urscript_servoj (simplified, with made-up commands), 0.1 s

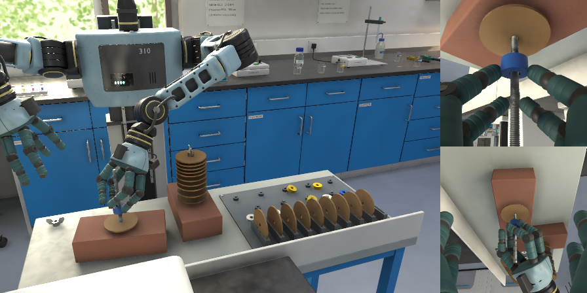R joints 119 56 -116 91 -57 73 38, 522 -232 224, 7 37 -93, -99 17 0, 112, tips 19 -66 131, 19 66 131, -19 66 131, -19 -66 131. L joints 101 10 -116 85 83 -33 -58, 550 -106 116, 38 -48 -79, 79 61 0, 22, tips 19 20 131, 19 -19 131, -19 -12 129, -19 13 129. Torso joints 679. Base. Camera 1255 -88 534, -87 28 -39, 31 95 0
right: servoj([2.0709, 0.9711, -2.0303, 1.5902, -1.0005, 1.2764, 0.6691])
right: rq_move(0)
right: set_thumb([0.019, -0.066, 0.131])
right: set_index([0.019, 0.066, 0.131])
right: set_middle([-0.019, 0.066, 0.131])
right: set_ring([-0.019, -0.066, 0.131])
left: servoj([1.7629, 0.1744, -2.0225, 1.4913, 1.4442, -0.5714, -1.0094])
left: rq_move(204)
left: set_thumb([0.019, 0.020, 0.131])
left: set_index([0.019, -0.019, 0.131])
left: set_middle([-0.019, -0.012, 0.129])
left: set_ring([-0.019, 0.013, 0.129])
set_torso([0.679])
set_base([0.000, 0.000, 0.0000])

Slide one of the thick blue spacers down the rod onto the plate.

right: servoj([2.0691, 0.9714, -2.0312, 1.5912, -1.0017, 1.2739, 0.6686])
left: servoj([1.7194, 0.1574, -2.0554, 1.4694, 1.3840, -0.5317, -0.9698])
left: rq_move(238)
left: set_thumb([0.019, 0.016, 0.130])
left: set_index([0.019, -0.011, 0.128])
set_torso([0.680])
